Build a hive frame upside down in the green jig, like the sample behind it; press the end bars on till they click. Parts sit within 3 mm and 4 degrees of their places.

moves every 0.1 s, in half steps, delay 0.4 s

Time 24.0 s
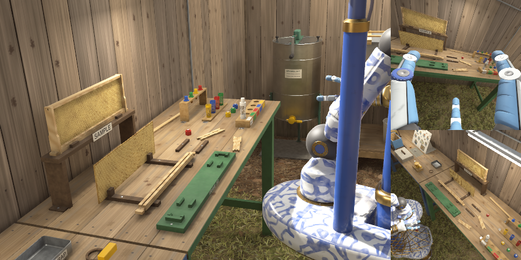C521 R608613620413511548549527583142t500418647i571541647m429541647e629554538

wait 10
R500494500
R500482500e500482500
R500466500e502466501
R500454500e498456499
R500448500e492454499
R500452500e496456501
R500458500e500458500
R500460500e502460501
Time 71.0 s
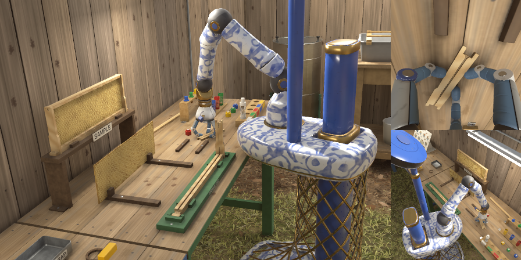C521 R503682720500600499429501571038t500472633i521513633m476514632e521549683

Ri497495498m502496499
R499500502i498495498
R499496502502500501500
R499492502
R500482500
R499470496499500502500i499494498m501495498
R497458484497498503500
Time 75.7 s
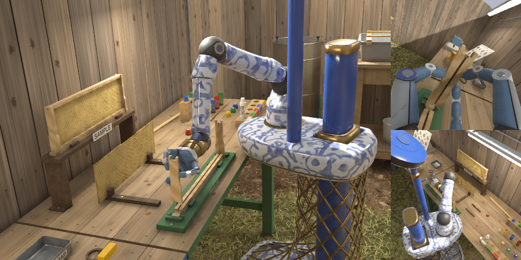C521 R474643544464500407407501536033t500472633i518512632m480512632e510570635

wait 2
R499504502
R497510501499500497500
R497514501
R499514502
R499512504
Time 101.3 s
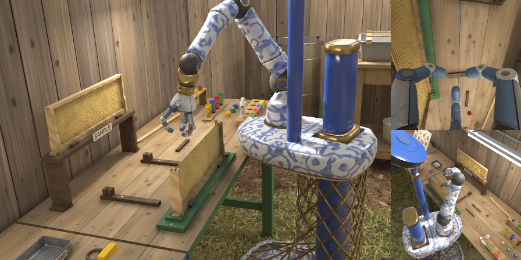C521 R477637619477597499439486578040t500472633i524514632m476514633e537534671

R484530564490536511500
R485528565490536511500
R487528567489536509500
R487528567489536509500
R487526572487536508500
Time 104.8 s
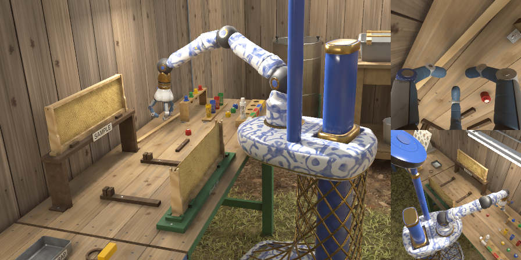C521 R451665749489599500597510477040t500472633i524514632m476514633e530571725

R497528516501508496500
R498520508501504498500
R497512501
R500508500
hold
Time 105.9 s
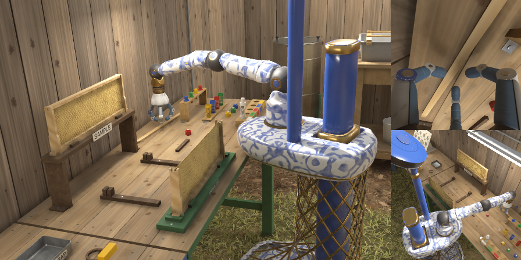C521 R449674760501600499590499455040t500472633i524514632m476514633e519595723

R500508500
R500514500
R500520500
R500522500502500501500
R503520499
R503516499
R500516500
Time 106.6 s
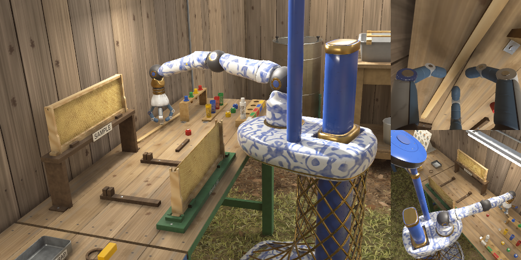C521 R449676760501600499590499455040t500472633i524514632m476514633e518597723

R500512500
R500506500
R500502500
R500502500
hold
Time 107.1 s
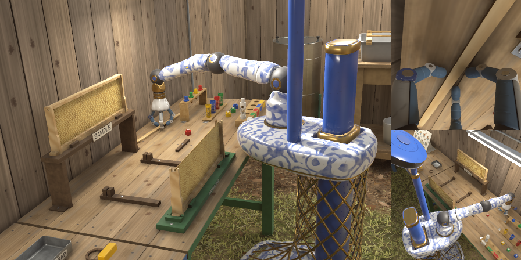C521 R449681760501600499589499455040t500472633i524514632m476514633e518599724

hold
Rt500506500i496498500m504498500
R500500500
Rm504498500
Rt500503500i496498500m504498500
Rt500502500i496498500m504498500
R500502500t500502500i496497500m504497500
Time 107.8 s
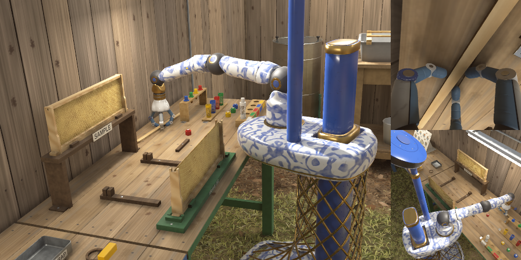C521 R449682760500600499589499455036t500475633i523513632m477513632e518599724

Rt500497500i501500500m504497500
Rt500497500m504497500
Ri502500500m504497500
Rt500501500i499499500m500499500
Rt500504498i496497498m501499498
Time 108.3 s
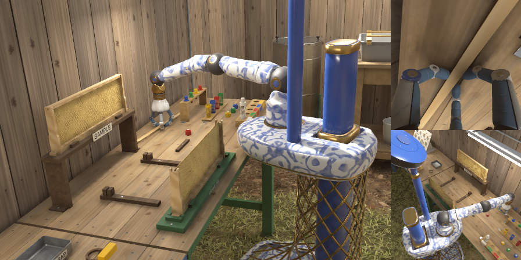C521 R449682760500600499590499455026t500478633i518511633m483511633e518599724

Rt500505498i495497498m502498498
hold
Rt500503499
hold
Rm502497499
hold
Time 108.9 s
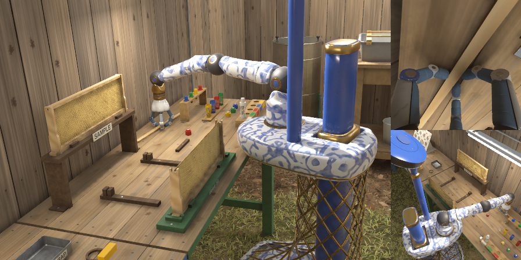C521 R449682760500600499590499455023t500478632i516510631m485509632e518599724

hold
R503496499
R503490499
R500478500
R501466498500498500500
R504452489502496501500
R507438477503492499500t500503499i500498500
R512426462505488497500
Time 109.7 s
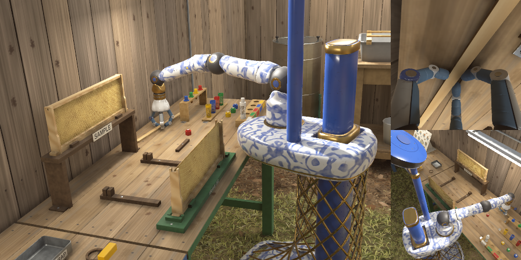C521 R449681760500600499590499455022t500478632i515510631m486509632e519597724

R515424448506484496500
R518428432506482496500
R515434421506484494500
R513442414504486493500
R511452407502490492500
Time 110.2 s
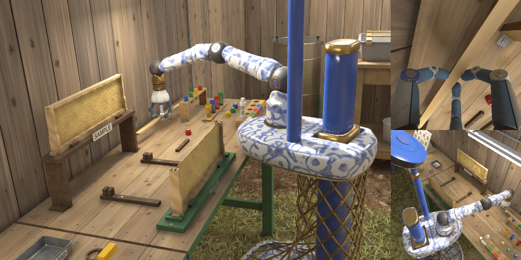C521 R451665754501600503593500462022t500478632i516509632m486509632e524579724

R509462402501494492500i500497499m501496499e496452454
R505470399501496492500e490462453
R504476396501498492500
R506478397502500494500
R509482396502502494500
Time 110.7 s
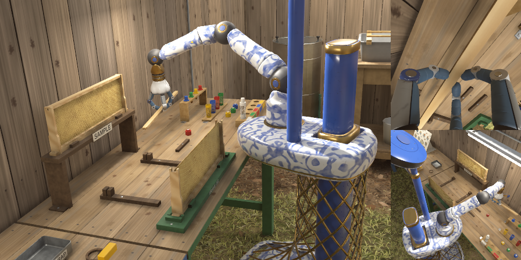C521 R455650731506599509597497474022t500478632i516509632m486509632e527561714

R509484396501504496500
R509484396501504496500
R512486397
R514486397501502498500i497499499m502498498
R516488398
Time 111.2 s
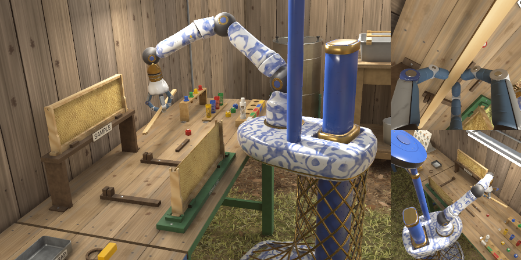C521 R457644703511599511596492474022t500477632i516509632m486509632e525553702

R516488398500504500500
R519488397
R525486397499502502500
R528486400499502504500i500498499
R532488401
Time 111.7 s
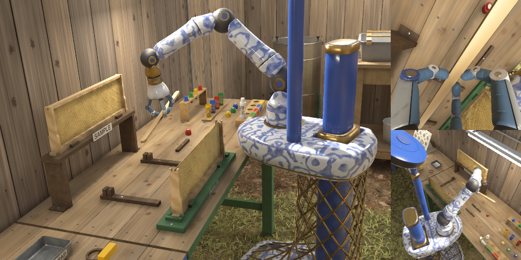C521 R460640675513598512596491472022t500478632i515509632m486509632e524548690

R534488402497502503500
R538488403496502505500
R543486407496502505500
R545484407496502505500
R547484408496502505500
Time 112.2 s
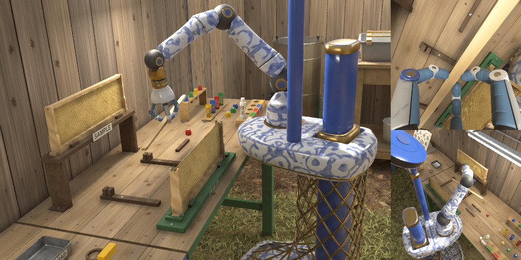C521 R467637651511599512595493470021t500478632i515509631m487509632e524545681

R550484409494502504500
R554482412492502506500
R557480415492502506500
R558478418492502504500e516488478
R554484429493502502500e506496489
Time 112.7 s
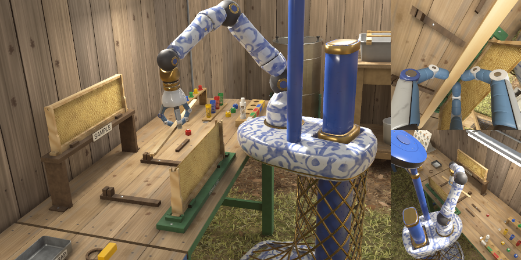C521 R480633622506599509595498468021t500478632i515509631m487509632e529539669

R546492443493502502500e503498490
R532502460493502502500
R521508475
R509512490t500504498i500497499m500497499
R501512496498500499500
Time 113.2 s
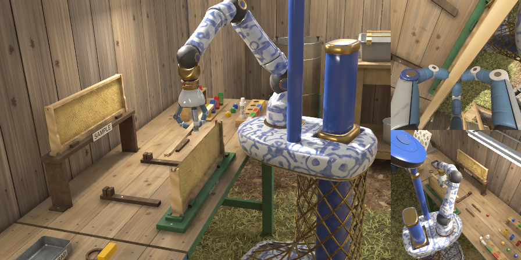C521 R493629602501600504594500466021t500478632i515509631m487509632e533537664

hold
hold
hold
hold
hold
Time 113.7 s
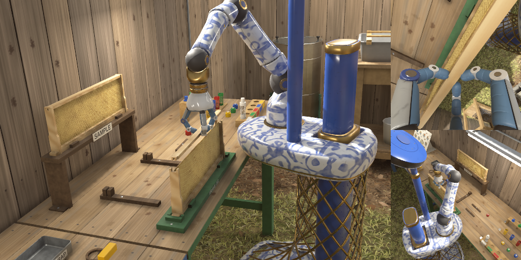C521 R498631596501600501594500466021t500478632i515509631m487509632e533537662

R500502500
R498504499498500499500
R498506499497500501500
R498508499497500501500
R497508497497502501500
R496510499496502501500
R498512499
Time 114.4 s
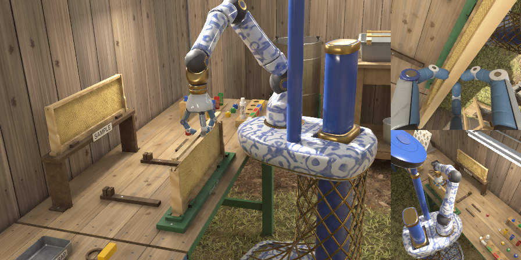C521 R497632596501600499594499466021t500478632i515509631m487509632e532537662

R500514500
R500516500
R500514500
R501510503
R503506505
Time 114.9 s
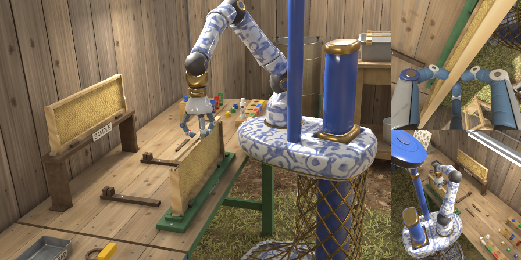C521 R497635595500600497594499465021t500478632i515509631m487509632e531538662

hold
R501500504
hold
hold
R500498500
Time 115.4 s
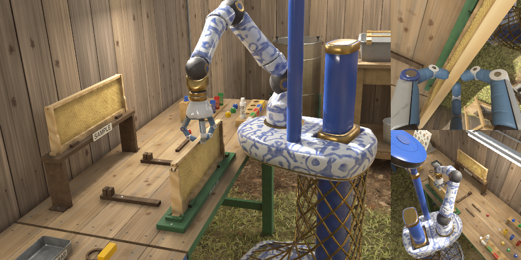C521 R497638596500600497594499465021t500478632i515509631m487509632e530539662

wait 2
R502500501
R502502501502500501500
R501506503504498499500
R501510503
R501510503503500499500
R502508501503502499500i501497500m500497500
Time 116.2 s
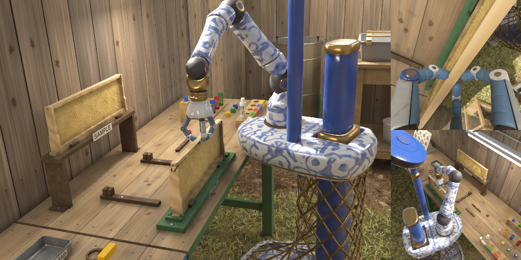C521 R497638596500600497594499465022t500478632i515509631m486509632e530539662

hold
hold
hold
Rt500502499i500499500m500498500
Rt500500499i499500500m500500499
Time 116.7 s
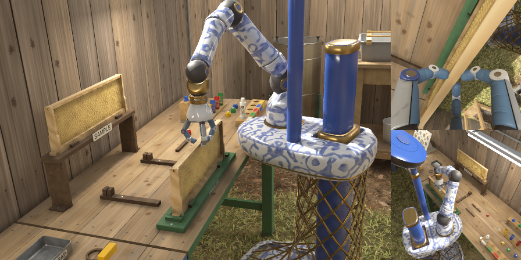C521 R498640596501600500594499465022t500478632i515509632m486509632e529540661

Rt500499500i501501500m499501500
Rt500498500i502501500m498501500
Rt500498500i503501500m497501500
R500500500t500497500i503501500m497501500
Rt500492500i509504500m490505500
R500500500i509505501m490505501
Rt500496501i508505501
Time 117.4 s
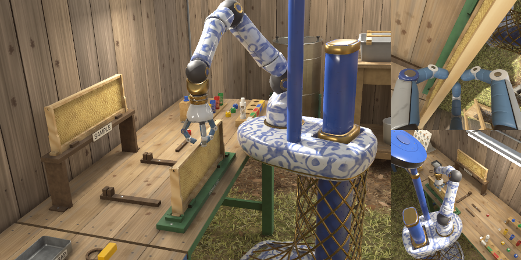C521 R498640597501600500594499465025t500476632i516510632m485510632e529540661

Rt500499500m495502500
hold
R500496500
R500490500
R499480502
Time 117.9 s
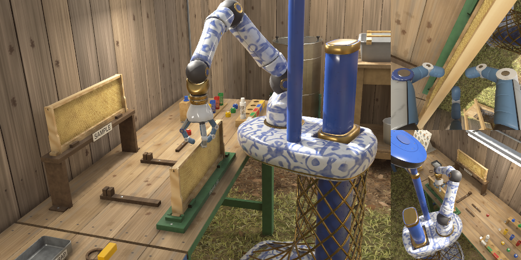C521 R498640597501600500594499465045t500468633i526515632m475515633e529540661

R501464503
R501448503
R501438511e515488524
R500432521e508494540
R497436541e513492550
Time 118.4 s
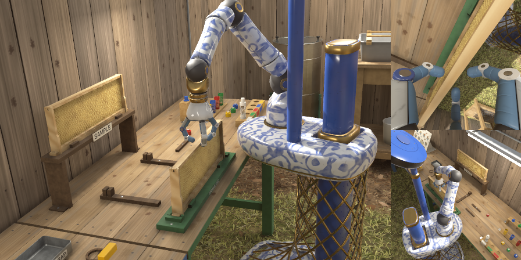C521 R497637597501600500594499465047t500468632i527516633m473515632e531538662

R498444558e516494562
R498452573e514500574
R497456581e520500574
R496460578e519504571
R498466571e518506561
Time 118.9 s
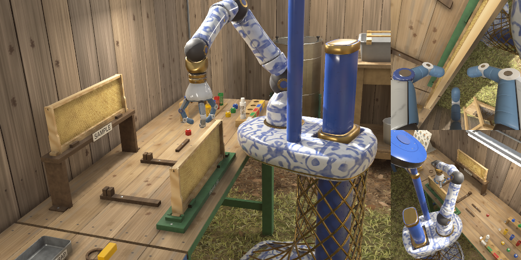C521 R497620603500600500594500465047t500468632i527516633m473515632e536535673

R497474556
R498482537
R500490519
R499496508
hold
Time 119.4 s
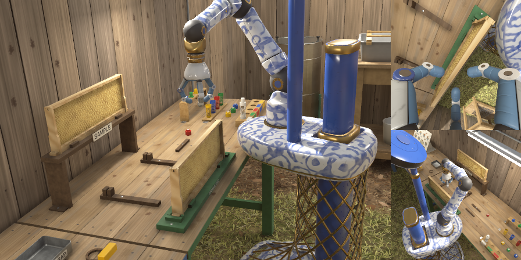C521 R497610623500600500594500465047t500468632i527516633m473515632e541536690

hold
hold
hold
hold
hold
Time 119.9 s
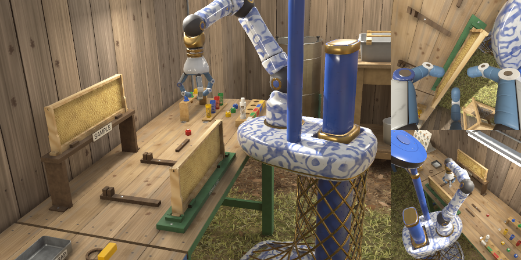C521 R496608626500600500594500465047t500468632i527516633m473515632e543536692

hold
hold
hold
hold
hold
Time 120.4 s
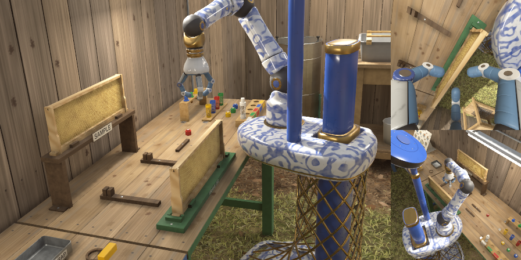C521 R496608626501600500594500465047t500468632i527516633m473515632e543535692

hold
hold
hold
hold
hold
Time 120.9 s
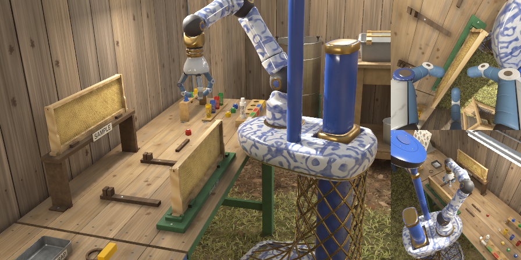C521 R496608626501600500594500465047t500468632i527516633m473515632e543535692

done
